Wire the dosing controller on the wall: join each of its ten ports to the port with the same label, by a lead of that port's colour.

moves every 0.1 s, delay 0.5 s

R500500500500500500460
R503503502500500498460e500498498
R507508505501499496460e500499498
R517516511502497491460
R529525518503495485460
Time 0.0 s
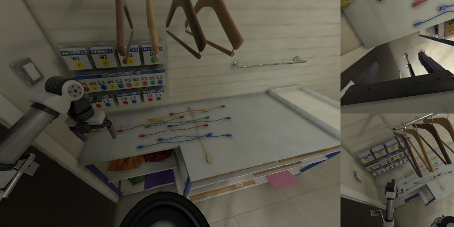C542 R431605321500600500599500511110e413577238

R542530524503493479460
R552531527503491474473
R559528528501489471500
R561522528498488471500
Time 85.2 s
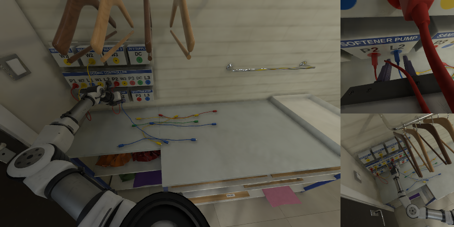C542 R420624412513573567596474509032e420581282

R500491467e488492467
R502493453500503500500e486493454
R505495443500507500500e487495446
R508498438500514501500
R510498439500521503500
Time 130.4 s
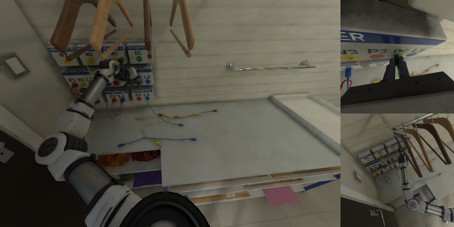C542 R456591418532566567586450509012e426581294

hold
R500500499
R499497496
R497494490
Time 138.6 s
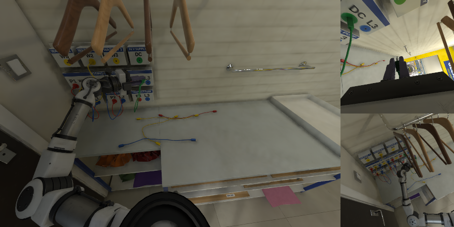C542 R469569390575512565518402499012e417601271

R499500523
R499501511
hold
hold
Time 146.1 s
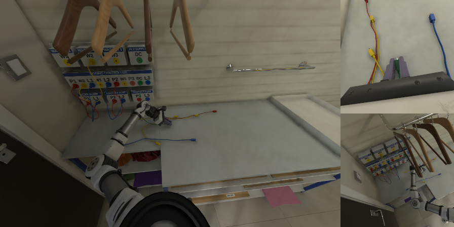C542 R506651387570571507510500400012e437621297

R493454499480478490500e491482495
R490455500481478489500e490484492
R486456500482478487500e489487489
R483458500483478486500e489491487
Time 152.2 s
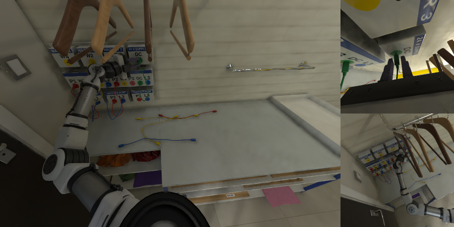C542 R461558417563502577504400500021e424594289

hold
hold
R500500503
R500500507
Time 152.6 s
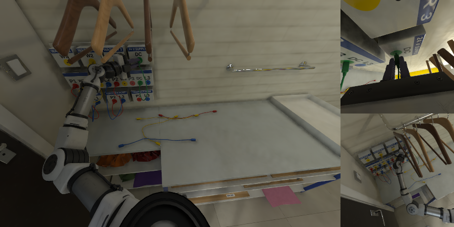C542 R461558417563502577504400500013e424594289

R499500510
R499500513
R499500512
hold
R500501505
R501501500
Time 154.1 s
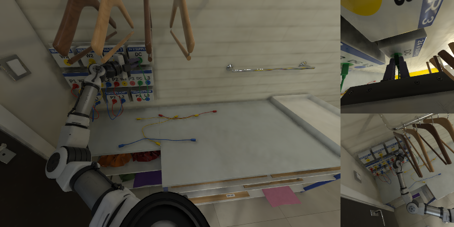C542 R461558419563502578503400500012e425594291

R500500500500500500520
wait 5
R498500497
R496500492
R493500483
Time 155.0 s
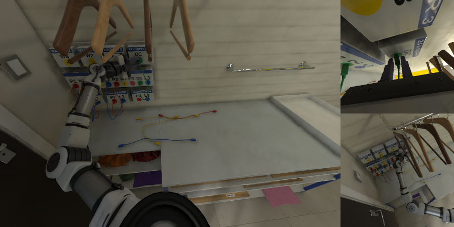C542 R461558419563502578503400500027e425594291

R493501472
R496502459e484508463
R500503447499501500500e482509451
R503507440e485515447
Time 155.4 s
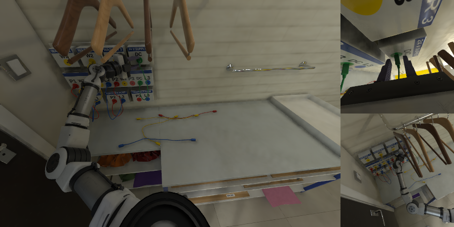C542 R460558418563502578503400500032e424594291

R505513438e489519444
R506525443e495526445
R505539451e503537451
R504550462e510544459
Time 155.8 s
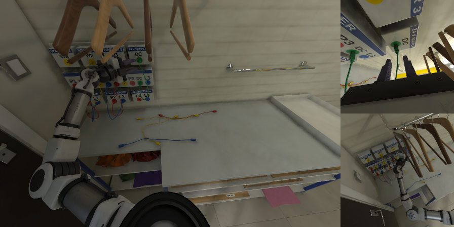C542 R458558405563502578503400500032e420597280

R503558472e516547467
R500559481499498504500e515537469
R496553487498492509500e509516466
R493544490497486515500e498486462
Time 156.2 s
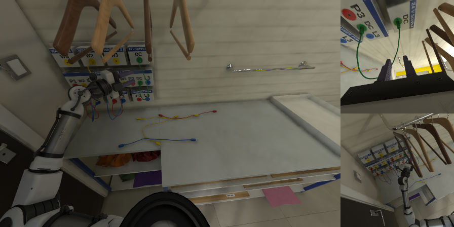C542 R460566380563502578503400500032e415605257

R491535492494482520500e488455463
R490528494492481520500e483432469
R491523494492483518500e488443481
R492521493492485517500e497480494
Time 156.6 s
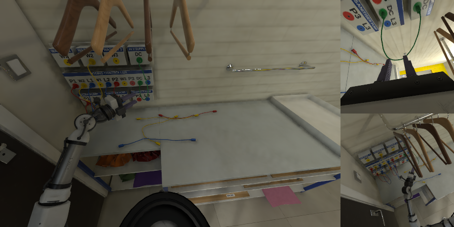C542 R461589369561505579507400501032e421622241

R490522493490483517500
R486523493487480517500
R484524492485478517500
R484523490484478517500
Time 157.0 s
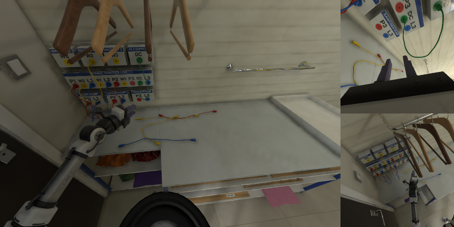C542 R457603366535524590531406513032e417608227

R484523489483479515500e491479532
R484523488482479513500
R485523487480478512500
R485522486479478511500
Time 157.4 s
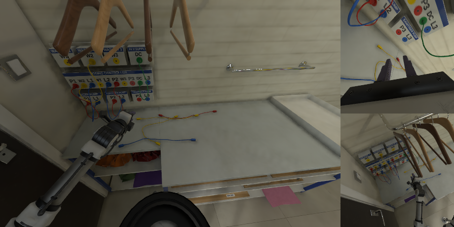C542 R452612363504544590546419537032e416605227

R485521485478479509500e501476551
R486522485477479507500e504480550
R488522484477479505500e506472548
R489523484477479503500e510460546
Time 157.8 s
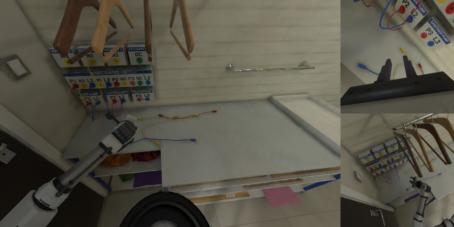C542 R446622358468561573544442568032e413599239

R489523484479481502500e511459538
R489523485483484500500e512470530
R492520488489489499500e507483516
R495515493495495499500e504491508
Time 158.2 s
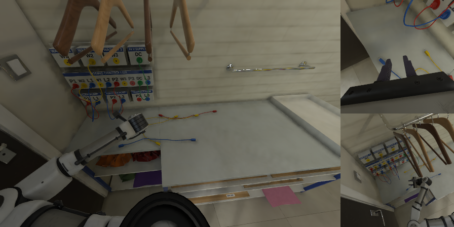C542 R440631352443572539525471592032e413590259

R498509497e502496503
R500503499499500500500
hold
hold
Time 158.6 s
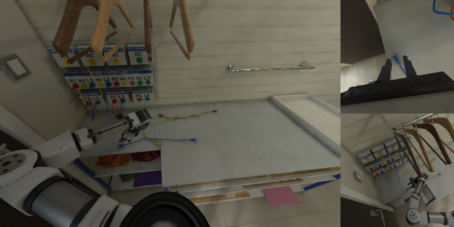C542 R435640346436576503501497600032e417575274

R497505501500499500500
R494510501500497500500
R492516501500495500500
R492520500500494500500
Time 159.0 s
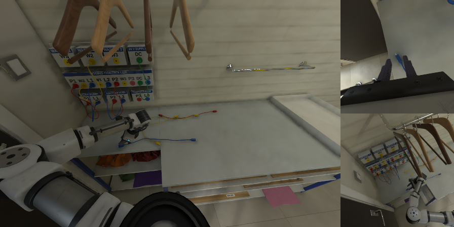C542 R434643344436577499498500600032e418572276

R494521500
R497518500
R498513500501499500500e500505501
R500508500
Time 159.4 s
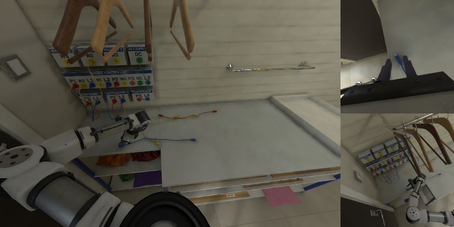C542 R433646345436577497495500600032e418574277

R500504500
hold
hold
R500500500500500500468
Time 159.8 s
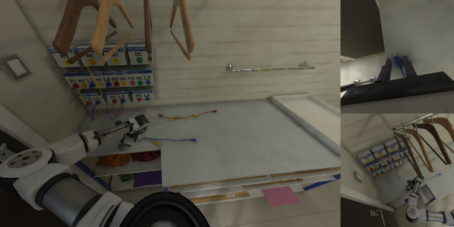C542 R430654345436577494491500600032e418579278

hold
hold
hold
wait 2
R500499500
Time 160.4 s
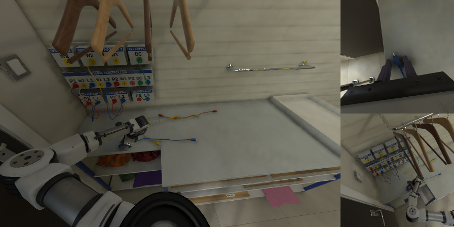C542 R430655345436577494490499600032e418580278

R500493500
R500485501500501500500
R500471501500505500500
R501459503500509500500e498471487
R505453508500518500500e500465485
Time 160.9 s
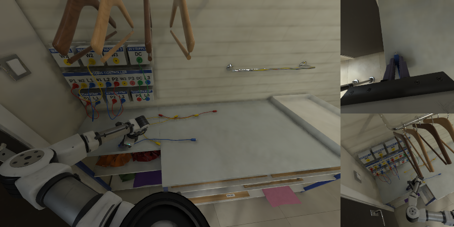C542 R430655345436577494490499599012e418580278

R511455515499526500500e501467484
R517463522500530500500e502475487
R522471527500530500500e502481492
R527481532500530500500e503488500
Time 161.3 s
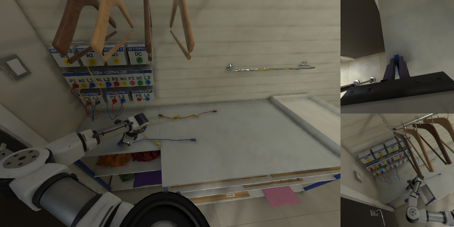C542 R431649345436577496493499600012e418577277

R531488534500531500500
R533494536501531500500
R533497536501531500500e501504507
R532499536501531500500e502504508
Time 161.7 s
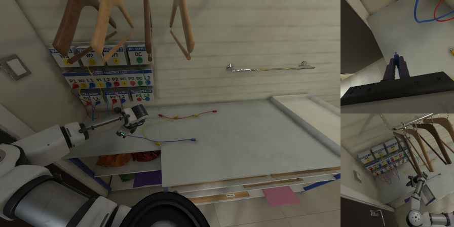C542 R434633349437577513521500598012e418564271

R531500537501531500500e501506508
R529500538500531499500e501509509
R526500541500530499500e502509512
R517500549501527499500e505510519
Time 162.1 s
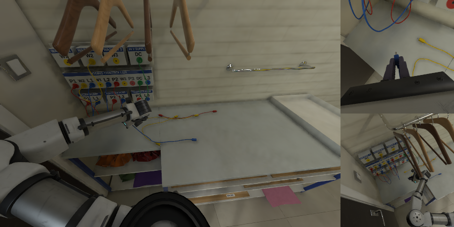C542 R447625365451577542565500576012e419561272

R507500556501522500500e509511527
R499500556501513500500e513510532
R496501550
R496501536
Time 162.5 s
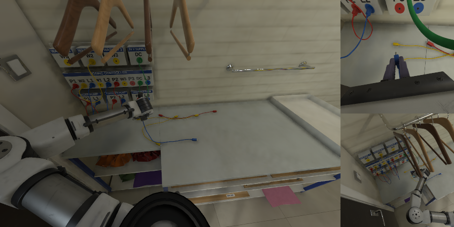C542 R459625378470576557589500545012e420563276

R497501523
R498501511
hold
hold
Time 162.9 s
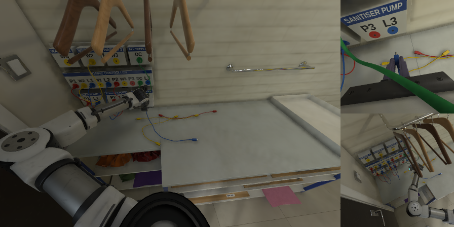C542 R465625402493576564599500510012e423567286

hold
hold
hold
R500498502499500500500
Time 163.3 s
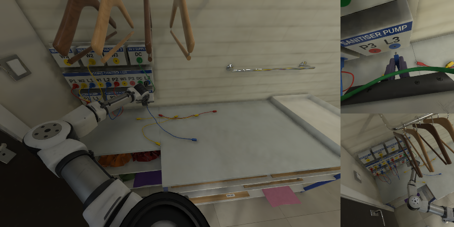C542 R464625413494576564600500510012e427570294

R499496505
R499497506
R499499507
R500501508
R500502509e506499509
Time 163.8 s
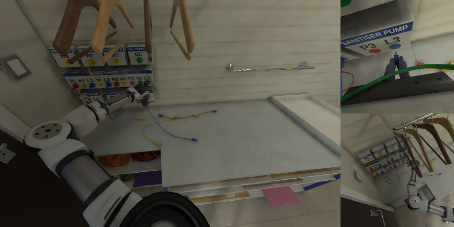C542 R463625413494576564600500510012e427570294

R499502510
R498499510
R498499511
R498499512
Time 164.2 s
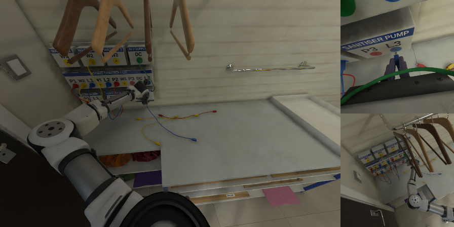C542 R463624415494577564600500510012e428570296

R498499511
R499499508
R499499503
R499499499
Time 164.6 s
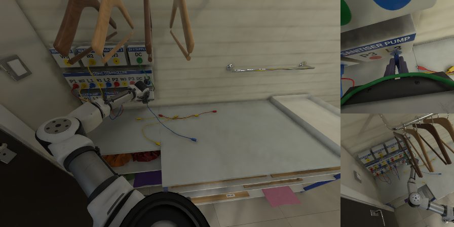C542 R463625418494577563600500510012e430570299

R499499498
hold
hold
hold
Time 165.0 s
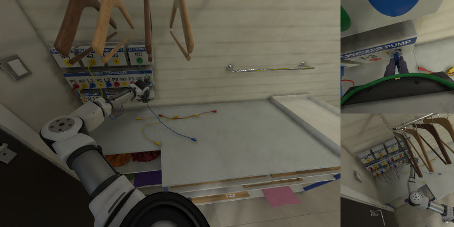C542 R463625420494578562600500510012e431571300

R500499499500500500520
hold
hold
hold
hold
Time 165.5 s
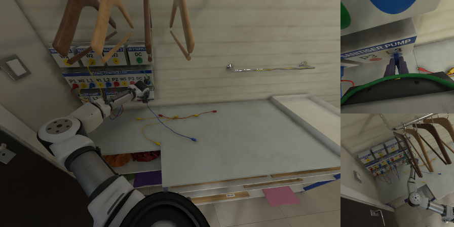C542 R463625419494577564600500510012e430571298

hold
R500499499
R500496496
R501492491
R502491479e492489485
R503491466e487486475
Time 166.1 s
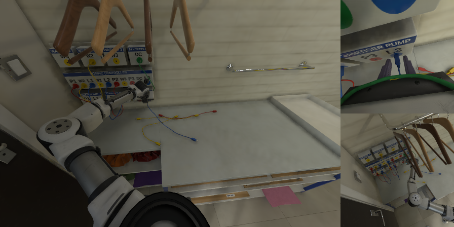C542 R463625419494577564600500510032e430571298

R505493452499503500500e482486464
R507495443500507500500e479489454
R509497439500515500500e477496445
R510499440500523500500e478503441
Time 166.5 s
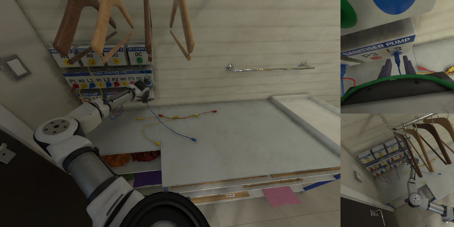C542 R463624418494577564600500510032e429570297

R510500445501529499500e482509442
R511500449501531499500
R513501451501532499500
R516502452501532499500
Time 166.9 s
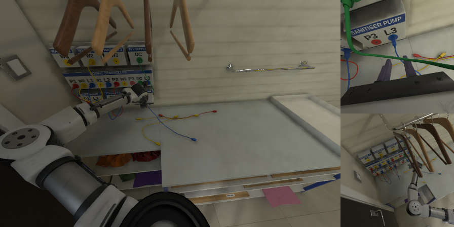C542 R465620402496577564600500507032e422565283

R522504455501532499500e494533470
R528506458501532499500e497531482
R537509466501532499500e498531499
R543512475501532498500e500532515
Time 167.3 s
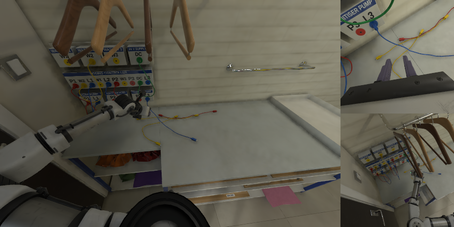C542 R469619375520576562595500469032e415567259

R547514485500533498500e502527533
R547514493500532498500e506523546
R547514501500531499500e510521555
R546515505500531499500e515518560
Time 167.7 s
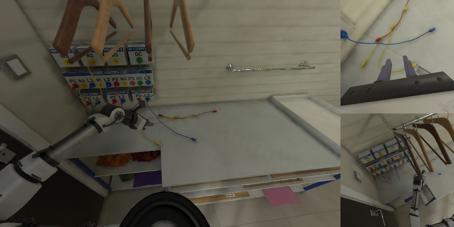C542 R478621356546575548572500430032e412580246

R545515507500531498500e521515563
R544515508500531498500e525513561
R545515509500530499500e533513563
R547517510500528499500e539510562
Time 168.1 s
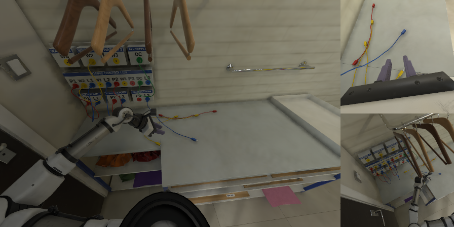C542 R496626349564573523533500406032e413591258

R546518512500522499500e539508553
R542518512500515499500e536508542
R529514510501508500500e525506526
R516511508e514504513
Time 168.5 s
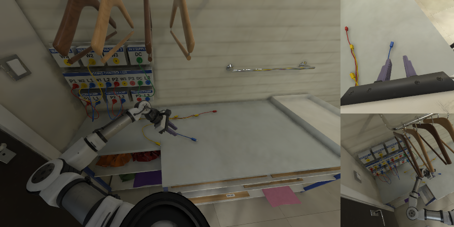C542 R515632351570571491488500401032e421598283

R505506505
hold
hold
hold
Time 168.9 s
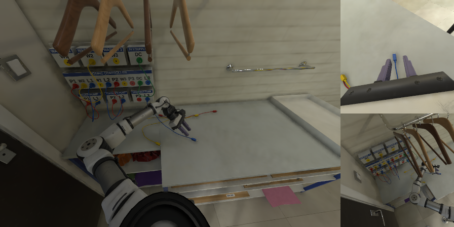C542 R534640356564570468456500410032e437602306

R502504498500499500500
R505509496
R507516495499498500500
R508521495500497500500
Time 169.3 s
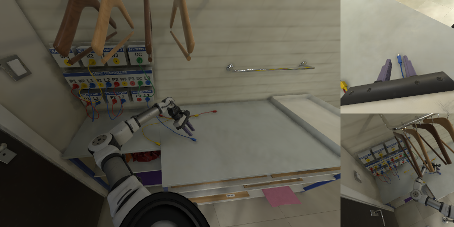C542 R538643358563571467454500411032e441604309

R506522496500497500500e499509496
R503519497
R501513499
R500509500
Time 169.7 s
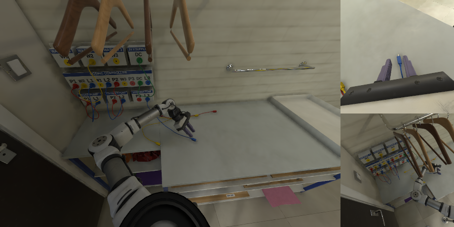C542 R540646357563571468455500411032e441605309

hold
R500501500
hold
hold
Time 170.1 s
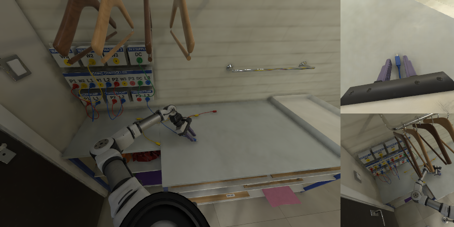C542 R542654355564570470458500409032e441609308

R500500500500500500468
hold
hold
hold
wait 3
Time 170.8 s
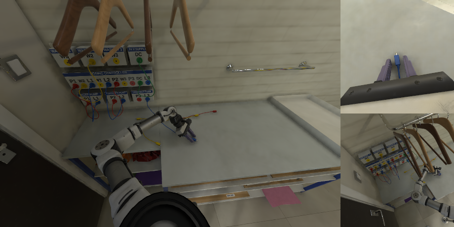C542 R542655355564571470458500409032e441610308

hold
R500497499
R500490498
R500480491500499500500
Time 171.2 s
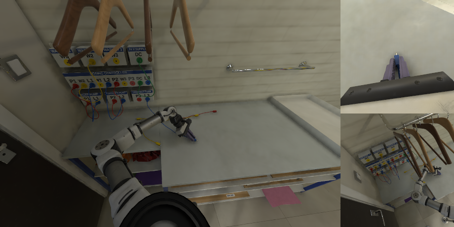C542 R542655355564571470458500409012e441610308

R501471480500497500500e485485490
R491464478501491500500e473481477
R475459484502483499500e463480461
R463458494503476498500e460480450
R460462501503472499500
R460465506503470500500
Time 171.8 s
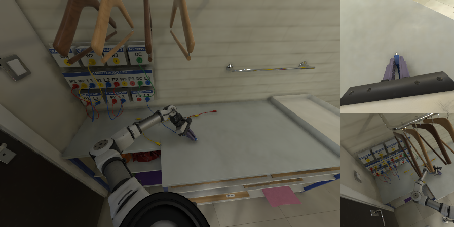C542 R542651354564571470458500409012e440609307

R460467508503469500500e475474448
R459467508504469500500e481469450
R458467508504470501500e485467452
R457467508503470501500e490464454
